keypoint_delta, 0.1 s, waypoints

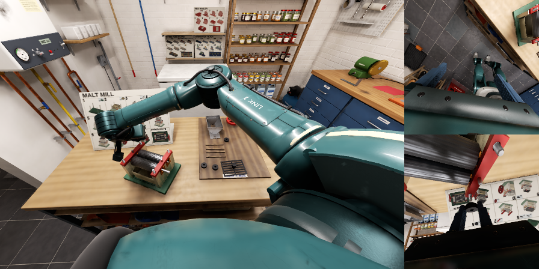R -272 400 408, -10 81 58, -98 1 -18, 27. L -372 195 2, 0 100 0, 85 0 53, 110. Base. Head -32 43. Camera 562, 0 68 73, 100 0 0

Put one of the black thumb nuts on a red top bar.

R500513500474500496526500505 L500500501501501500501501500 B499500500 E501500
